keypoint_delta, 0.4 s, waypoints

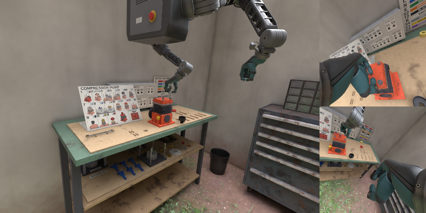R 450 43 816, -1 100 0, -5 0 100, 7, tips 17 31 106, 18 62 107, 7 44 74, -10 40 66. L 90 181 1153, 0 100 1, 89 1 -46, 6, tips 17 -32 107, 18 -62 107, 7 -43 74, -10 -40 66. Base. Camera 425, 2 24 97, 100 -6 0

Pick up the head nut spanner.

R500500500500500505500500496t500500500i500500500m500500499r500500500 L500500500504500498496500502t501500500i500500500m500500500r500500500 B491500545
